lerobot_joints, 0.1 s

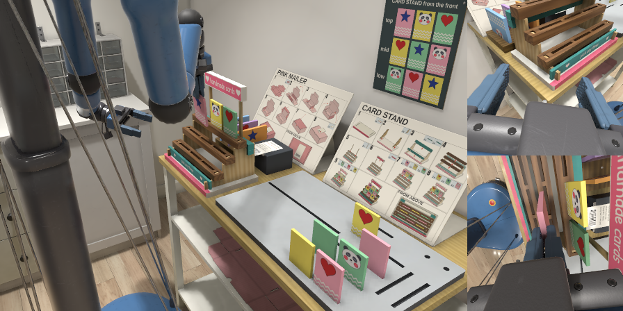R joints -48 14 109 -2 -111 -37, 388 118 289, 15 12 -98, 98 -11 14, 7. L joints 76 4 59 60 -111 -139, 304 376 119, 65 -71 -25, -76 -62 -19, 94. Torso joints 828. Base. Camera -253 -914 666, 54 72 -44, 80 -61 -1
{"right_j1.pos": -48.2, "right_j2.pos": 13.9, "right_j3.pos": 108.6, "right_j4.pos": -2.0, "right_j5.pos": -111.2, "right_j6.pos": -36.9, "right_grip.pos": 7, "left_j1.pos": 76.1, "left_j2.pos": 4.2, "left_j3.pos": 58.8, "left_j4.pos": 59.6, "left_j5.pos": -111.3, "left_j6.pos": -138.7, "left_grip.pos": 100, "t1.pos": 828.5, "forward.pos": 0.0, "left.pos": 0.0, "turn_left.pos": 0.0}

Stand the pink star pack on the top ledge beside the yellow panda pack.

{"right_j1.pos": -50.7, "right_j2.pos": 22.0, "right_j3.pos": 96.8, "right_j4.pos": -1.5, "right_j5.pos": -109.6, "right_j6.pos": -34.5, "right_grip.pos": 5, "left_j1.pos": 76.1, "left_j2.pos": 4.2, "left_j3.pos": 58.8, "left_j4.pos": 59.6, "left_j5.pos": -111.3, "left_j6.pos": -138.7, "left_grip.pos": 100, "t1.pos": 828.5, "forward.pos": 0.0, "left.pos": 0.0, "turn_left.pos": 0.0}
